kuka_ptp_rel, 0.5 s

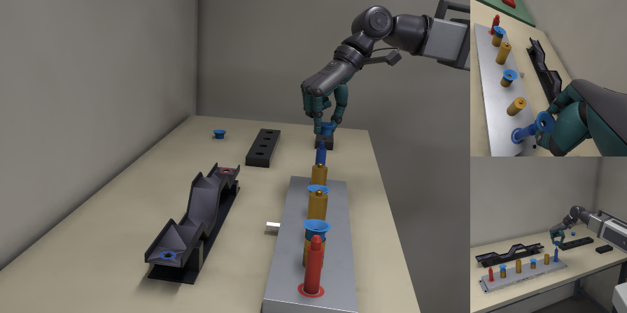R joints -36 99 54 17 -66 -30, 513 418 971, 1 -1 -100, 45 89 0, 7, tips 15 24 121, 16 59 122, 7 33 70, -8 28 64, -17 31 56. Torso joints 593. Base. Camera 122 1294 1214, 54 -78 -32, -81 -58 4

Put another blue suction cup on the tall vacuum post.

PTP_REL {A1 -4.82, A2 -3.68, A3 16.7, A4 -0.07, A5 3.76, A6 0.11}
GRIP(0.0)
